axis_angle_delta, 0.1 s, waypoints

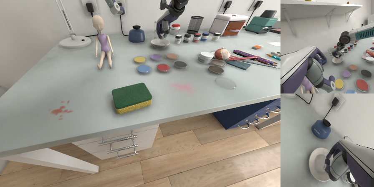R 776 -249 35, 0 0 -100, 99 15 0, 0, tips 17 40 103, 20 53 102, 7 33 75, -8 29 69, -17 31 61. L 590 -52 191, 12 -53 -84, -87 34 -35, 35, tips 15 -10 113, 15 -85 114, 6 -36 86, -9 -31 78, -18 -32 70. Camera 242 -17 209, 67 -15 -73, -21 -98 0

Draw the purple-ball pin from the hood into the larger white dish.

right position: 0.5 0.1 -2.2; thumb: 0.0 0.3 -0.1; index: 0.0 -0.3 -0.2; middle: 0.0 0.0 0.0; ring: 0.0 0.0 -0.2; little: 0.1 0.0 0.1
left position: 0.0 -0.1 0.0; rotation: 0.90 0.19 -0.40 0.2; thumb: 0.0 0.0 0.0; index: 0.0 0.0 0.0; middle: 0.0 0.1 0.0; ring: 0.0 -0.1 -0.1; little: 0.1 0.0 0.0
